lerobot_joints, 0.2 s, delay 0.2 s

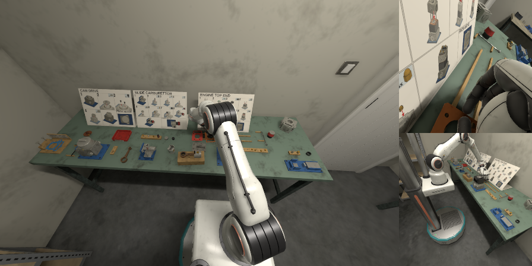R joints -20 56 78 -65 79 109, 690 74 812, 0 -6 -100, 6 -100 6, 0, tips 24 50 154, 26 79 157, 9 63 92, -14 60 81, -31 58 74. Torso joints 571. Base. Head 3 49. Camera 20 162 1634, 65 3 -76, 5 -100 0
{"j1.pos": -20.1, "j2.pos": 56.4, "j3.pos": 77.8, "j4.pos": -64.6, "j5.pos": 78.7, "j6.pos": 109.2, "grip.pos": 0, "thumb_x.pos": 24.3, "thumb_y.pos": 50.4, "thumb_z.pos": 154.2, "index_x.pos": 25.9, "index_y.pos": 79.4, "index_z.pos": 156.7, "middle_x.pos": 9.2, "middle_y.pos": 63.5, "middle_z.pos": 91.6, "ring_x.pos": -13.9, "ring_y.pos": 60.2, "ring_z.pos": 81.0, "little_x.pos": -31.1, "little_y.pos": 58.3, "little_z.pos": 74.2, "t1.pos": 570.9, "forward.pos": 0.0, "left.pos": 0.0, "turn_left.pos": 0.0, "pan.pos": 3.0, "tilt.pos": 49.4}

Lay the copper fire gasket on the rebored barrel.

{"j1.pos": -20.2, "j2.pos": 55.1, "j3.pos": 78.0, "j4.pos": -64.7, "j5.pos": 79.7, "j6.pos": 108.0, "grip.pos": 0, "thumb_x.pos": 24.8, "thumb_y.pos": 53.1, "thumb_z.pos": 153.0, "index_x.pos": 26.9, "index_y.pos": 76.5, "index_z.pos": 155.6, "middle_x.pos": 9.2, "middle_y.pos": 63.2, "middle_z.pos": 91.8, "ring_x.pos": -14.0, "ring_y.pos": 59.9, "ring_z.pos": 81.0, "little_x.pos": -30.6, "little_y.pos": 58.5, "little_z.pos": 74.6, "t1.pos": 570.9, "forward.pos": 0.1, "left.pos": 0.0, "turn_left.pos": 0.0, "pan.pos": 3.0, "tilt.pos": 49.4}
